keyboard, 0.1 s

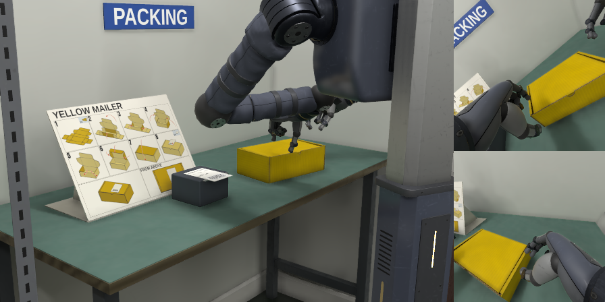R 308 350 1837, -44 77 -46, -74 -2 67, 31, tips 15 25 124, 24 71 125, 7 71 125, -10 41 66, -21 39 60. L 169 356 1597, -17 96 24, 63 29 -72, 39, tips 15 -9 125, 15 -83 126, 6 -44 74, -10 -40 67, -21 -39 60. Base. Camera 486, 0 23 97, 100 0 0

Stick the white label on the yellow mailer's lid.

R> a2 w1 i2 q3 x8 thumb 0 7 -1 index 0 -2 -2 middle 0 -1 -2 L> a10 f2 s12 i2 j1 x16 thumb 0 -2 0 index 0 5 0
